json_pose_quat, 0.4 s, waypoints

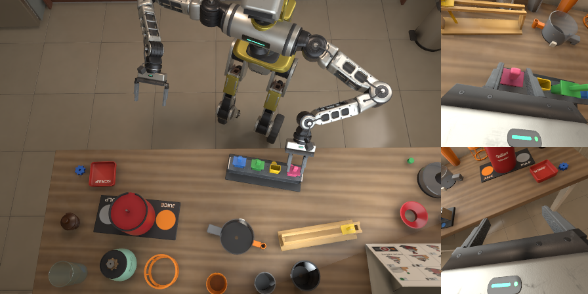R 453 -326 991, 77 16 -62, 21 -98 0, 110. L 476 334 937, 74 18 -65, 24 -97 0, 44. Base. Camera 941 228 2288, -30 -15 -94, -40 92 -1
{"right": {"position": [0.453, -0.326, 0.991], "rotation": [0.045, -0.894, -0.095, -0.436], "gripper": 0.110}, "left": {"position": [0.476, 0.334, 0.937], "rotation": [0.050, -0.900, -0.110, -0.418], "gripper": 0.044}, "base": [0.000, 0.000, 0.000]}

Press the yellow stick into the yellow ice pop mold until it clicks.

{"left": {"position": [0.450, 0.345, 0.981], "rotation": [0.070, -0.898, -0.138, -0.411]}}
